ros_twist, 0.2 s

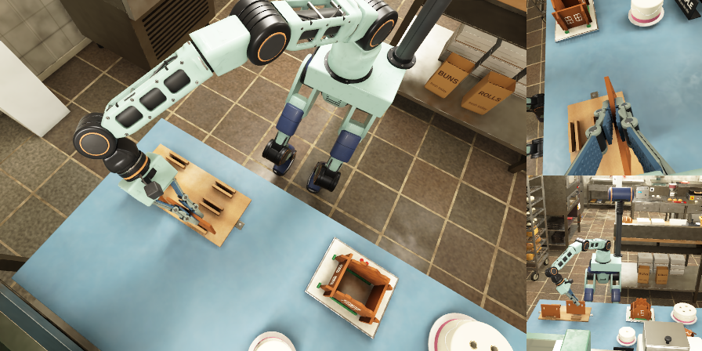R 645 -158 149, 4 58 -81, 100 -6 0, 6. Base. Camera 729 46 819, -36 -14 -92, -48 88 5

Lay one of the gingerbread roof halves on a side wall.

twist: {linear: {x: 0.000, y: 0.000, z: 0.064}, angular: {x: 0.00, y: 0.00, z: 0.00}}
gripper: {position: 0.000}
cmd_vel: {linear: {x: 0.000, y: 0.000}, angular: {z: 0.00}}
